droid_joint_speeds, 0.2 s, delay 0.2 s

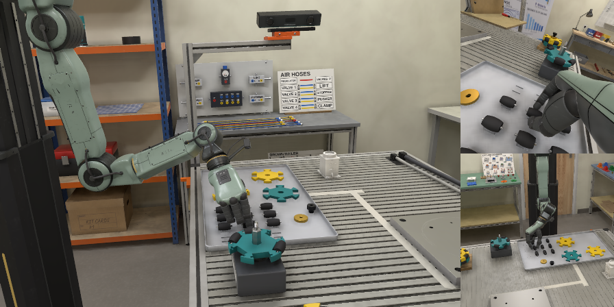R joints -7 3 110 -35 -90 82, 583 -51 25, 30 8 -95, 24 -97 0, 7, tips 20 37 148, 21 74 150, 8 53 88, -13 48 79. Torso joints 731. Base. Camera 687 -980 517, -15 94 -30, 99 14 -4

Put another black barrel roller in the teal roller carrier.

[0.00, 0.04, 0.12, 0.00, -0.13, -0.09, 1.00, 0.001, 0.009, -0.003, 0.000, 0.000, 0.000, 0.000, 0.001, -0.018, 0.000, 0.000, -0.013, 0.000, 0.000, 0.000, 0.00]
